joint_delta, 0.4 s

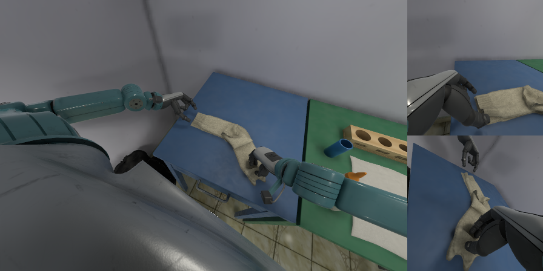R joints 85 33 -102 127 -147 61 -119, 397 -19 137, 0 0 -100, 68 73 0, 18, tips 15 29 125, 21 62 125, 4 62 125. L joints -21 68 10 123 63 -26 56, 449 302 170, 18 -68 -71, -97 -25 0, 36, tips 15 -11 125, 15 -82 126, 6 -43 74. Torso joints 225. Base. Camera 159 39 606, 44 30 -85, 57 -82 0

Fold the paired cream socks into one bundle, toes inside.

R499490501484503496497486t501508500i500493500m500492500 L502501499499500500500489t500493500i500509500m500500500 B500500500
